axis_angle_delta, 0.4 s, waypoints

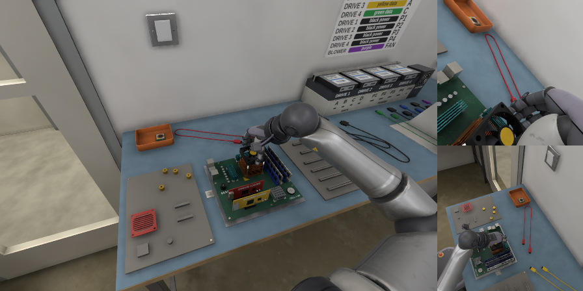R 423 -327 83, 3 9 -100, 99 -15 2, 55, tips 12 5 104, 17 73 105, 3 73 105, -10 72 102. Base. Head -30 42. Camera 123 -44 476, 64 -37 -67, -50 -87 0

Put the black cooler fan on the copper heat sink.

position: 0.1 0.0 -1.1; rotation: 0.29 -0.77 0.57 0.6; gripper: 4.0; thumb: 0.2 2.3 -0.3; index: 0.0 -1.4 -0.1; middle: 0.0 -0.7 -0.1; ring: -0.1 -0.3 0.0
base: 0.0 0.0 0.0
head: -0.1 0.0
